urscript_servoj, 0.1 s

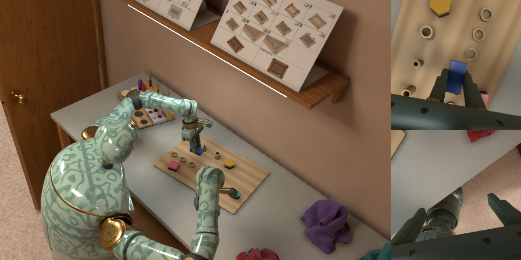R joints 136 54 -91 118 -108 129 -159, 418 -232 198, 0 0 -100, 0 -100 0, 110. L joints 102 51 -73 107 127 -110 -137, 544 210 100, 17 -20 -96, -75 -66 0, 27. Torso joints 206. Base. Camera 25 -1054 1413, 28 70 -66, 94 -33 5
servoj([2.3706, 0.9481, -1.5822, 2.0635, -1.8810, 2.2475, -2.7786]) # right
rq_move(0) # right
servoj([1.7873, 0.8851, -1.2717, 1.8640, 2.2098, -1.9127, -2.3961]) # left
rq_move(192) # left
set_torso([0.206])
set_base([0.000, 0.000, 0.0000])

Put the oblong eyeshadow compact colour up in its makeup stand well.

servoj([2.3716, 0.9476, -1.5825, 2.0640, -1.8816, 2.2484, -2.7785]) # right
servoj([1.7906, 1.0441, -1.2562, 1.9229, 2.2375, -1.9260, -2.3637]) # left
rq_move(254) # left
